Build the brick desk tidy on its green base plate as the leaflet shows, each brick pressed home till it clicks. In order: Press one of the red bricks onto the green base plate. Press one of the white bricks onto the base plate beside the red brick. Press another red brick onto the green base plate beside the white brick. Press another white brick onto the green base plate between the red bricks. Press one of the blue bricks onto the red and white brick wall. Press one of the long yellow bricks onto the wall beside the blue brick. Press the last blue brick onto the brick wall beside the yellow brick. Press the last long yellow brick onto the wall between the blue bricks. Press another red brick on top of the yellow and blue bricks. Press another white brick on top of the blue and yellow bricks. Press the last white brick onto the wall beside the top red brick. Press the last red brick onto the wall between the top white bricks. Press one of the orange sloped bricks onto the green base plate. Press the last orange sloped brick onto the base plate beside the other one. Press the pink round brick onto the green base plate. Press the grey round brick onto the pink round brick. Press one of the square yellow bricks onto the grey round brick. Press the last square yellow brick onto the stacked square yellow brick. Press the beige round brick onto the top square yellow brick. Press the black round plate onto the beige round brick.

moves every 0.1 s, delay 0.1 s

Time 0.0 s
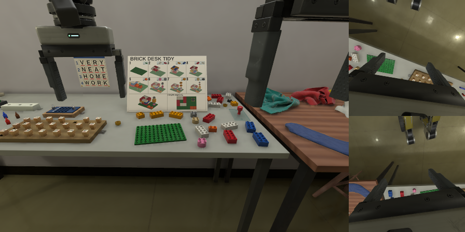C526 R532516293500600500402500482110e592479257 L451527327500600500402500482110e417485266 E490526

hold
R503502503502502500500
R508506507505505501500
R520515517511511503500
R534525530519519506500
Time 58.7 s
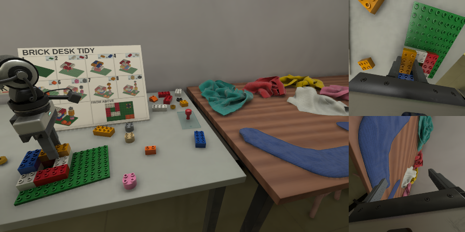C530 R604551323499542591455419537110e607584228 L414574328500600501540501408030e377519265 E500530

L500501500
hold
hold
L500501500499500500520
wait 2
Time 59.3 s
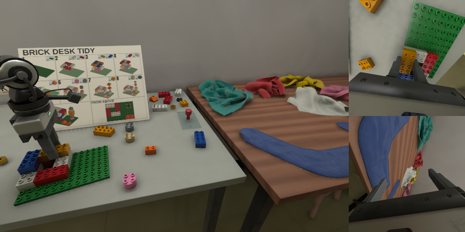C530 R605551323499542591455419537110e607584228 L414575328500600500540500408030e377520265 E500530

hold
hold
hold
L500496500
L502491500500501500500
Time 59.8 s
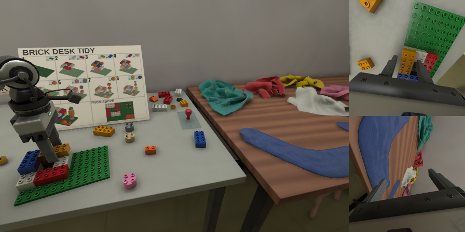C530 R605551323499542591455419537110e607584228 L414575328500600500540500408050e378520266 E500530

L512481503501507500500
L529470507502516500500
L546469510503526501500e522480521
L559479513504534501500e529482528
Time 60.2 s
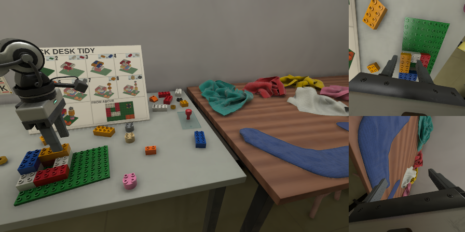C530 R605551323499542591455419537110e607584228 L422565330500600502525502403050e380516268 E500530

L566490515505537501500e534487531
L568498515505538502500
L568500515505539503500
L568500515505538503500
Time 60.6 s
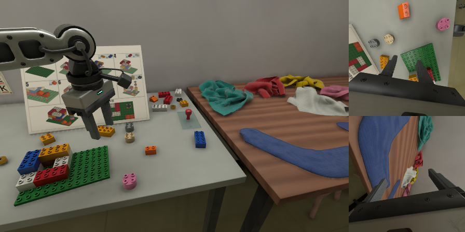C530 R604551323499542591455419537110e607584228 L453561337499600510463509408050e399510285 E500530

L568500515505538504500
L568500515505538504500e554498523
L568502515505538505500e558499519
L568506515505538506500
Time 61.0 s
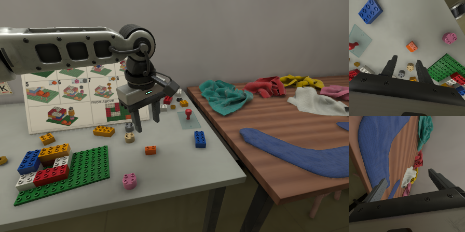C530 R605551323499542591455419537110e607584228 L479561343500599516423510437050e416509293 E500530

L567513515505537507500
L566519515505537507500
L556522513505531506500
L538522510504522504500
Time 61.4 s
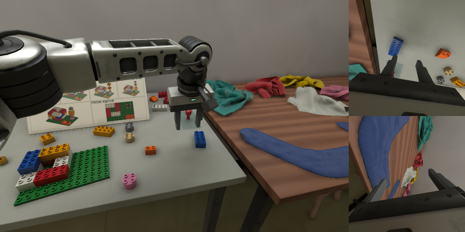C530 R605551323499542591455419537110e607584228 L507567349500598521401503487050e443514299 E500530

L520518507502512502500
L507511504
L501504501
L499501500501500500500
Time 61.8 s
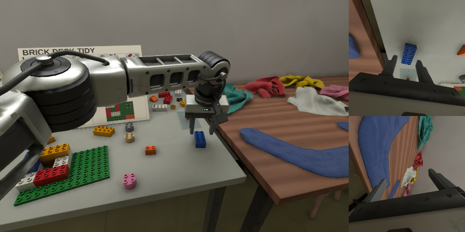C530 R604551323499542591455419537110e607584228 L515573351501597524400500502050e455519299 E500530

hold
hold
L499500501
L499505501
L499513501
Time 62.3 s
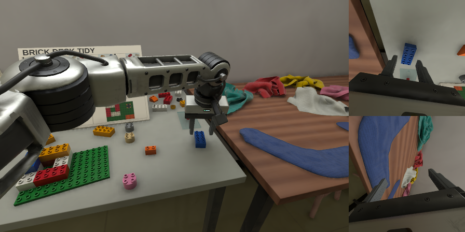C530 R605551323499542591455419537110e607584228 L515574351501597524400500503050e454519299 E500530

L499517500
L499514500
L499509500
hold
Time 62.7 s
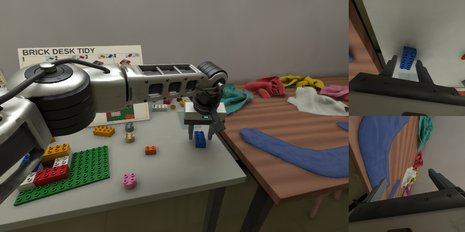C530 R605551323499542591455419537110e607584228 L515579351501597524400500502050e454522299 E500530

hold
hold
L501500500500500500460
L500500500500500500460
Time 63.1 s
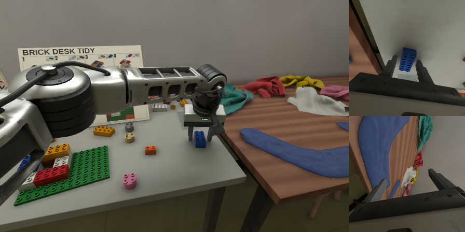C530 R605551323499542591455419537110e607584228 L515580351501597524400500502050e454522300 E500530

L500500500500500500460
L500500500500500500490
L500500500500500500490
L500500500500500500490
L500497500
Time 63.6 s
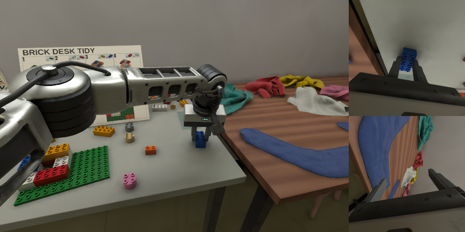C530 R605551323499542591455419537110e607584228 L515580351501597524400500502030e454522300 E500530

L499491499
L489480496500499500500
L473467491499497500500
L457464486499494500500
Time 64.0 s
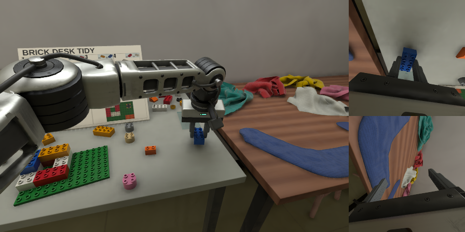C530 R604551323499542591455419537110e607584228 L512574350500597525400500501030e451520299 E500530

L445473482499492500500
L439485479499492500500e438482490
L436494478499492500500
L436499478499491501500
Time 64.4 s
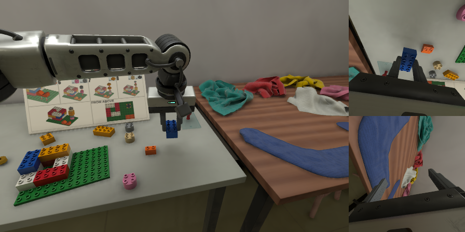C530 R605551323499542591455419537110e607584228 L485564341498597524401501489030e422510295 E500530

L436501479499491501500
L437501479499492501500
L436501478499492500500
L436501478500491500500e449504464
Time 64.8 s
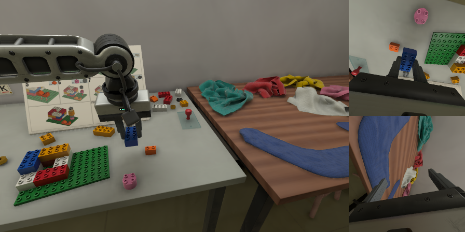C530 R605551323499542591455419537110e607584228 L462564333495597523402500479030e404510288 E500530

L437501478500491501500
L438501479499492501500
L438502479499492501500
L447504482500493500500
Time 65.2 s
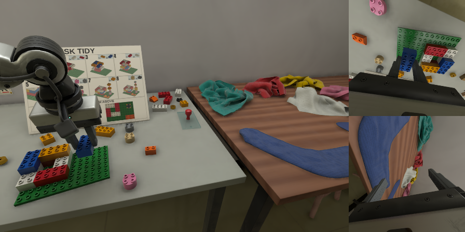C530 R605551323499542591455419537110e607584228 L436565323493597523405501467030e383513271 E500530

L463506487500495500500
L479506493500497501500
L491505498
hold
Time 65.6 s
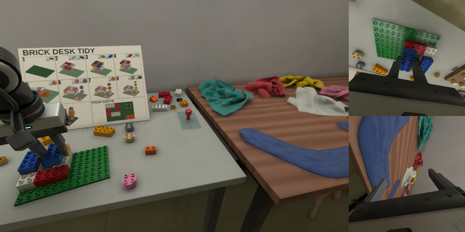C530 R605551323499542591455419537110e607584228 L422567319491597523408500461030e374520258 E500530

hold
L500500500
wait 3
L500504499
L500508498
L500510499
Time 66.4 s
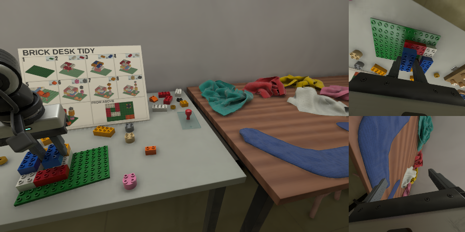C530 R604551323499542591455419537110e607584228 L422568319491597523408500461030e373520258 E500530

L500510501
L500508502
L499506501
L499505500
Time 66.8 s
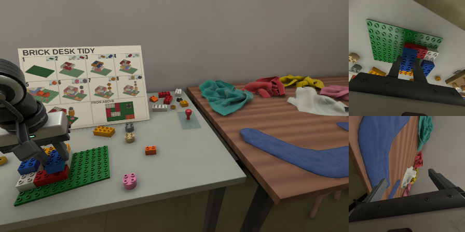C530 R605551323499542591455419537110e607584228 L422572319491597523408500461030e373521258 E500530

L500505500
L501507500
L500511500
L500514501499500500500e500501501
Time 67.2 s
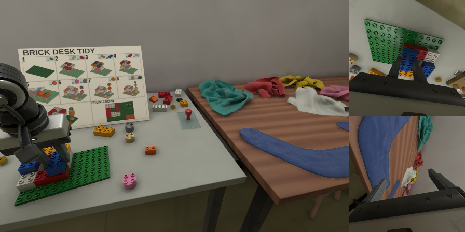C530 R604551323499542591455419537110e607584228 L422573319491597523408500461030e373522258 E500530

L499517501e500502501
L499516500e500503501
Le500502500
L499510499
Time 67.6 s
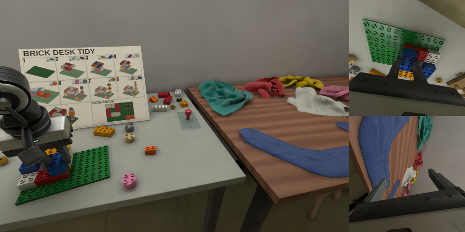C530 R604551323499542591455419537110e607584228 L422574320490597524408500461030e373522259 E500530

L499505499
L499502499
L500501499
L500500499499499499500
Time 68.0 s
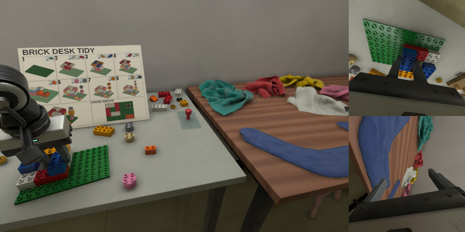C530 R604550323499542591455419537110e607584228 L422574319490597523408500461030e373521258 E500530

hold
hold
hold
R493501501497501503460 L500501500500500500514
R483502503494503506460
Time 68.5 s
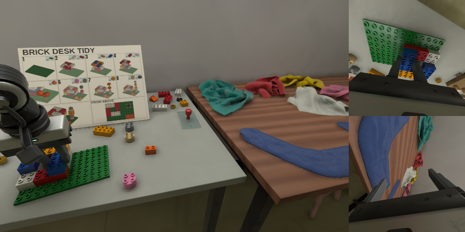C530 R605550323499542591455419537110e607584228 L422574319490597523408500461030e373521258 E500530

R466502507488507512460 L500500500
R452503510483510517474
R457503508484510515500 L500497500
R470503505488509511500e519454519 L499495499
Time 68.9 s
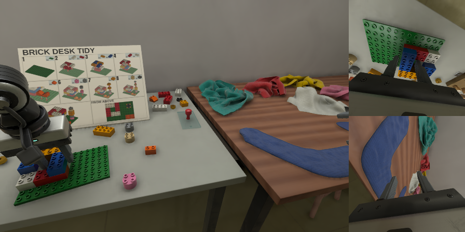C530 R591551326499556583472420554050e615572236 L422574319490597523408500461044e373521258 E500530

R475502503490507509500e513460516 L499493499499500499500
R476502504491506508500e508465518 L499493499499499499500
R477502504491506508500e500479526 L499493500
R474503504490508509500 L495487496499495499500
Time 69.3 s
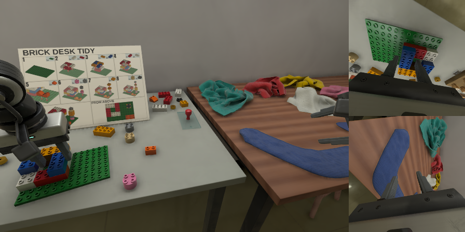C530 R579553328500569572490428569050e621555244 L421572318491597522408501460044e373520258 E500530

R467503506488511510500 L486476488497488496500
R461502507486512510500 L479468482495483494500
R455503507484514511500e465496559 L472469477493478493500
R447507508480519512500e464482555 L462476468490468492500
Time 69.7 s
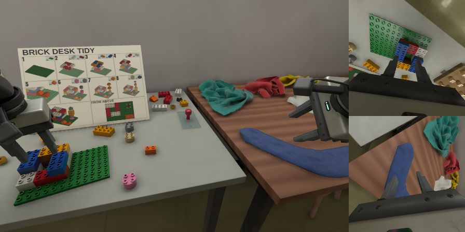C530 R566554330500581559511441580050e612556266 L416562314493598517415503447044e371520253 E500530

R440513509478523511500e459473552 L458486464489465492500
R436520508477525509500e458474544 L468494473491473495500
R437525508477525508500e456476537 L483499485494485498500
R439525508477525507500e455476531 L494501494497494499500
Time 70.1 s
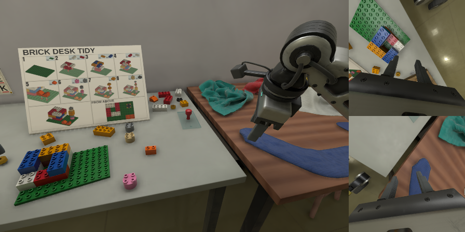C530 R542559333501595531544472585050e595547288 L401555301500600502446502416044e367525242 E500530

R447520507480523505500e458477524 L498501499499498500500
R463512505487516502500e471481514
R480506503493509502500e484488507
R492503502e494494503
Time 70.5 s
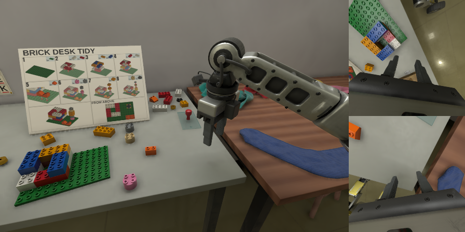C530 R519568336501600502571498570050e576536299 L400556300500600500451500413044e367526241 E500530

R498501501 L500500500
hold
hold
R500501500500500500500 B501500502
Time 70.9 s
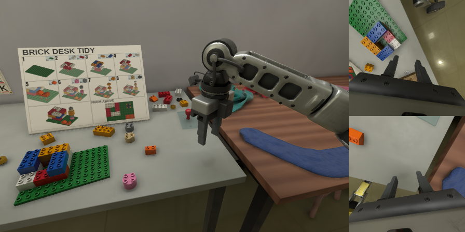C530 R518568336500600500573500569050e576535299 L400555300500600500451500413044e367526241 E500530

B507500512
B517500528
R499501501 L499501500 B528501545
R498501501 B536502557
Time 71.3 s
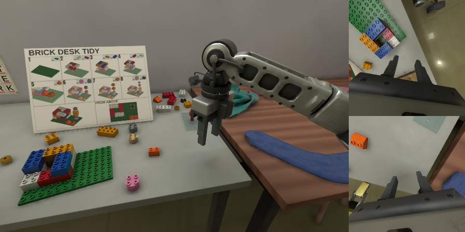C530 R518568336500600501573500569050e576535299 L400555300500600500451500413044e367526241 E500530

B541503566
L499500500 B543503569
B542503568
B539502563
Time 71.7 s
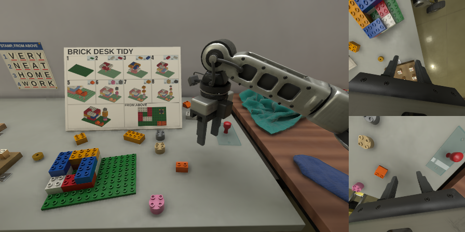C530 R518568336500600500573500569050e575535299 L399555299500600500451500413044e367526240 E500530

B533501553
B524501540
L501500500 B514501523
R501499499 B504500511
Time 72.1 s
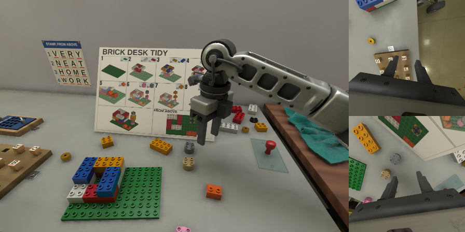C530 R518568336500600500573500569050e575535299 L399555299500600500451500413044e367526240 E500530

L502500500 B499500515
L501499499 B499500532
R498500500 B500500549
L498501500 B500500557
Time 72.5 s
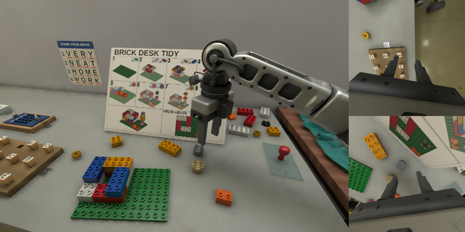C530 R518568336500600500573500569050e575535299 L400555299500600500451500413044e367526241 E500530

L499500499 B500500556
B500500547
B501500530
L501500501 B501500512
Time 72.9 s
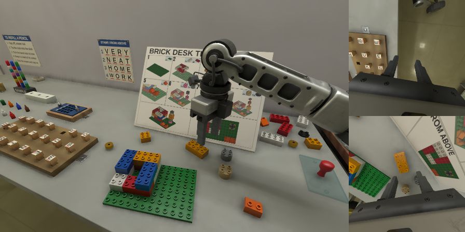C530 R518568336500600500573500569050e575535299 L399555299500600500451500413044e367526240 E500530

R502500500 L502500502
L501500501
hold
hold
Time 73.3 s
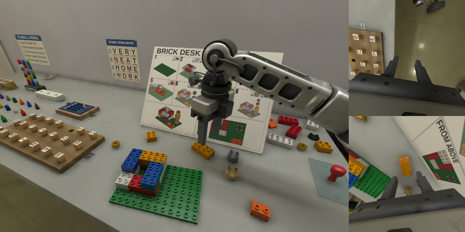C530 R518568336500600500573500569050e576535299 L400555300500600500451500413044e367526241 E500530

R501507500e504499499 L500500500
R502514500e506497499
R502516500e507495497 Le500500500
R501516499e505495498
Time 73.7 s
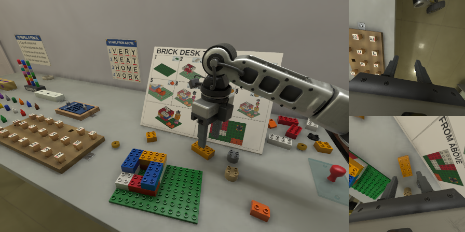C530 R518571336500600500573500569050e577535298 L400555300500600500451500413044e367526241 E500530

R501516499e505500498
R501516500
R501514500
R500511500
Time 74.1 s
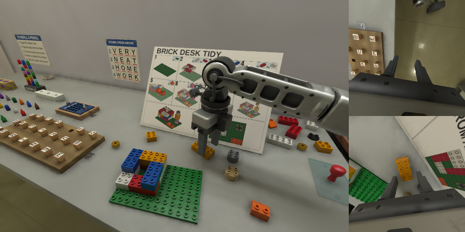C530 R519579336500600500573500569050e579536297 L400555300500600500451500413044e367526241 E500530

R500506500
hold
hold
hold
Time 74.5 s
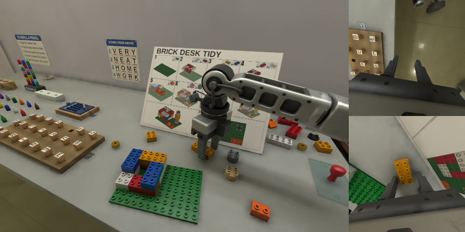C530 R519581336500600500573500569050e579536297 L400555300500600500451500413044e367526241 E500530

R499500500500500500511
hold
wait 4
R500496500
R500489500
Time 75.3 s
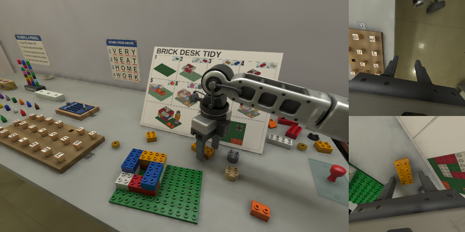C530 R519581336500600500573500569061e579536297 L400555300500600500451500413044e367526241 E500530

R500482500
R500478500
R500483500
R500494500
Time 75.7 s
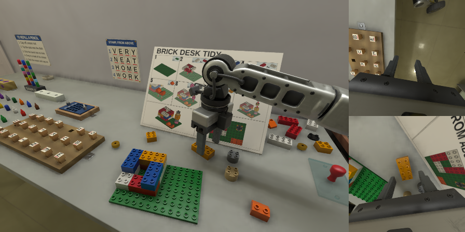C530 R519574336500600500573500569061e579533298 L400555300500600500451500413044e367526241 E500530

R500503501
R500506500
R500505500
hold
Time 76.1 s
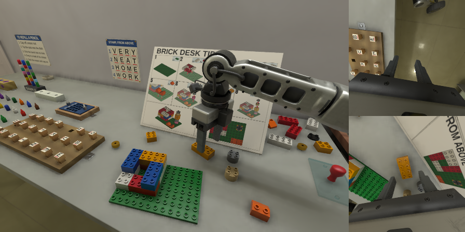C530 R519574336500600500573500569061e578533298 L400555300500600500451500413044e367526241 E500530

hold
hold
R500501500500500500489
R499501500
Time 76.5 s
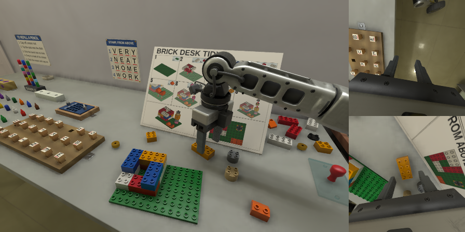C530 R519574336500600500573500569060e578533298 L400555300500600500451500413044e367526241 E500530

R498502500
R498503500
R499508500
R500513500
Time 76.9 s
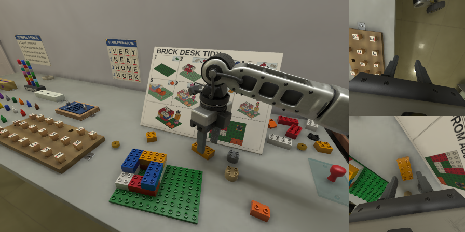C530 R518575336500600500573500569050e578534298 L400555300500600500451500413044e367526241 E500530

R500514500
R500511500
R500506500
hold
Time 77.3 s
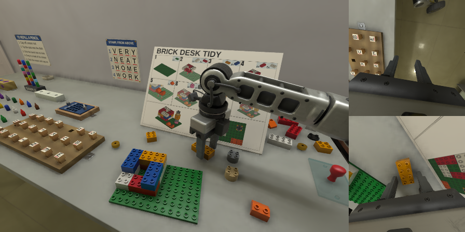C530 R518581336500600500573500569050e578536298 L400555300500600500451500413044e367526241 E500530

hold
hold
R500500500499500500460
R500500500499500500460
R500500500500500500465
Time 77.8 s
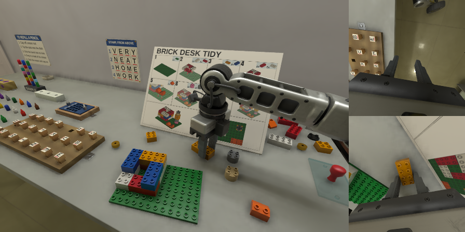C530 R518581336500600500573500569030e578536298 L400555300500600500451500413044e367526241 E500530

hold
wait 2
R499496500
R499490500500499500500
R491476495500496500500
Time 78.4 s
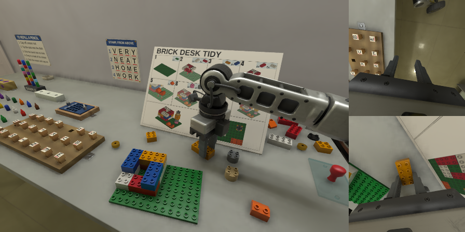C530 R518580336500600500573500569030e578536298 L400555300500600500451500413044e367526241 E500530

R477459486500491500500e485471504
R463453477500486500500e477457504
R453461471500483500500e469461504
R449476469500481500500
